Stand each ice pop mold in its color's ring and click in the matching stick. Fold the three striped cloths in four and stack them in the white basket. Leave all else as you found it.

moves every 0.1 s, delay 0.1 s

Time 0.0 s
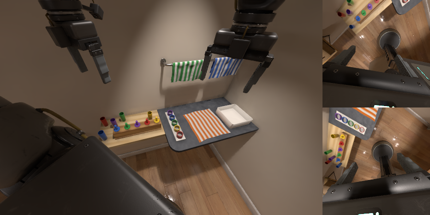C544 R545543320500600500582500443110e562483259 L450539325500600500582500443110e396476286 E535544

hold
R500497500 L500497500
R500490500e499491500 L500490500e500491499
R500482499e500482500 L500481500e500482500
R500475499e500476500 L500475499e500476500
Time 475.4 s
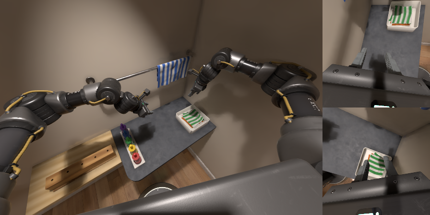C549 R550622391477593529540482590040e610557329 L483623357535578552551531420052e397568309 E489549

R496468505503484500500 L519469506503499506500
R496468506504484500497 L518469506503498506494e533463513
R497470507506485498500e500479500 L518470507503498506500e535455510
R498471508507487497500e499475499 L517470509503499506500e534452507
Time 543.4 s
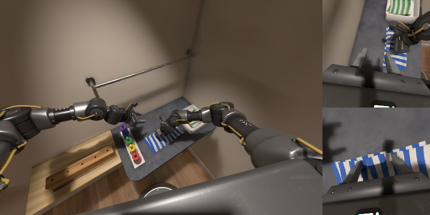C549 R497692354477591534583500556083e572601328 L470644354548575545552518416049e381574298 E489549

hold
hold
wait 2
R500499499
R500495498499500499497
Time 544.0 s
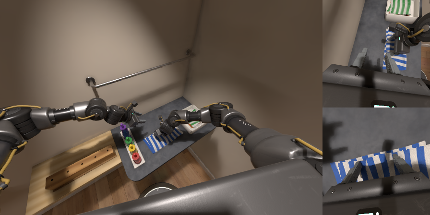C549 R497692354477591534583500556088e571602328 L470644354548575545552518416049e381574298 E489549

R501490497
R504488496500499500500
R508490493500499500506
R512494491500498500506
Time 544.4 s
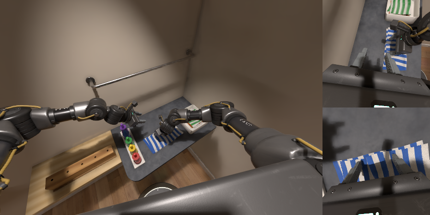C549 R498688352478592533583500556085e573600329 L470644353548575545552518416049e381574298 E489549

R513497489500498500500
R514500489500497500500
R511505490e511499498
R508509493
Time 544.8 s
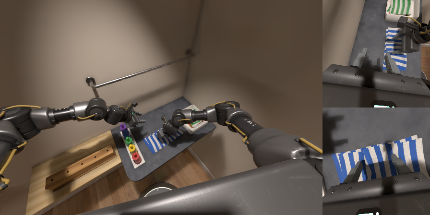C549 R502687348477592533581500558081e578600328 L470644353548575545552518416049e381574298 E489549

R504509496
R502508498500500500503
R500505499500500500503
R500503499500500500496
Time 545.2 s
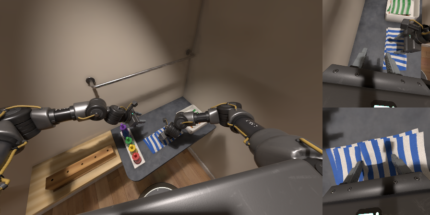C549 R505690347476592533581500559084e580601327 L470644353548575545552518416049e381574298 E489549

R500500500
hold
hold
hold
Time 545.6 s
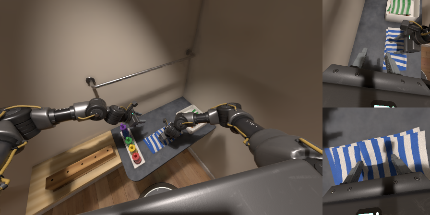C549 R504691346476592533581500559080e580601327 L470644353548575545552518416049e381574298 E489549

hold
R500501500
R500502500
R500503499
R500503500
R500504500
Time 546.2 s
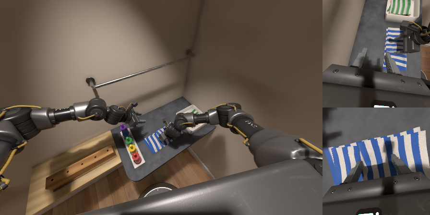C549 R504692346476592533581500559080e580601327 L470644353548575545552518416049e381574298 E489549

R500504500
hold
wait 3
R500503500500500500495
hold
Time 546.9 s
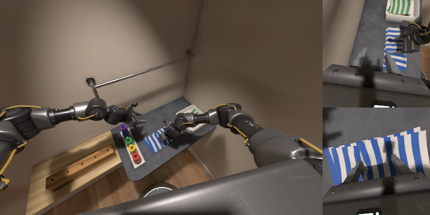C549 R504692347476591533581500559080e580602327 L470644354548575545552518416049e381574298 E489549

hold
hold
R500503500500500499495
hold
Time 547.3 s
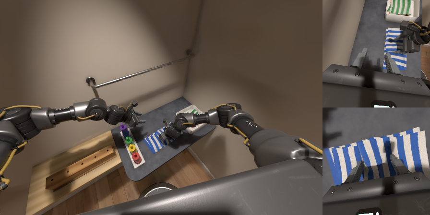C549 R504692347476591533581500559070e580602327 L470644354548575545552518416049e381574298 E489549

hold
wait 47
R501504500500500500495
hold
hold
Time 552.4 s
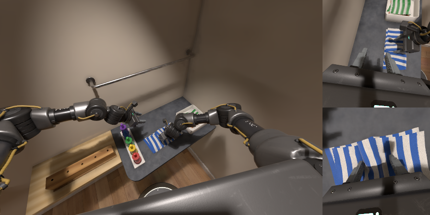C549 R504692347476591533581500559068e580602327 L470644354548575545552518416049e381574298 E489549

R500504499500500499497
hold
hold
R501504500499499500497
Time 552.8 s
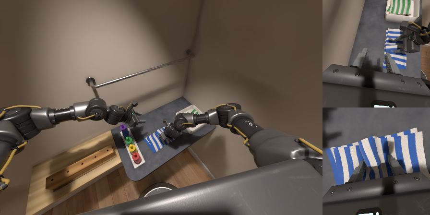C549 R504692347476591533581500559063e580602327 L470644354548575545552518416049e381574298 E489549

hold
R501504500500500499500
hold
R501504500500500500496
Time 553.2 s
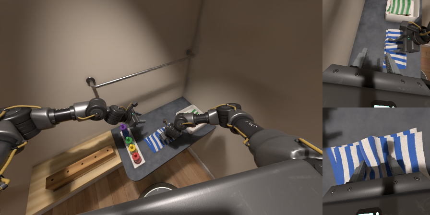C549 R504692347476591533581500559060e580602327 L470644354548575545552518416049e381574298 E489549

hold
R501504500500500499497
hold
R501504500500500499497
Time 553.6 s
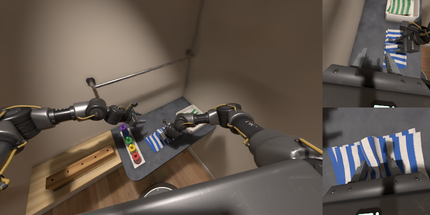C549 R504692347476591533581500559053e580602327 L470644354548575545552518416049e381574298 E489549

hold
hold
hold
R501504500500500500495
hold
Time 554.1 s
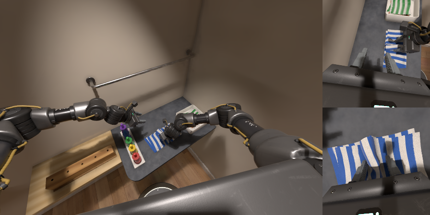C549 R504692347476591533581500559046e580602327 L470644354548575545552518416049e381574298 E489549

R501504500500500499497
hold
R501504500499500499497
hold
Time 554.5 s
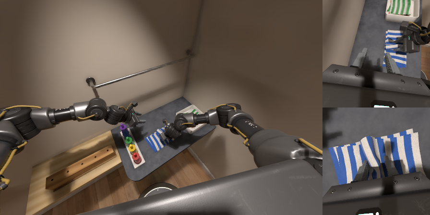C549 R504692347476591533581500559040e580602327 L470644354548575545552518416049e381574298 E489549

hold
hold
R501504500500500500495
hold
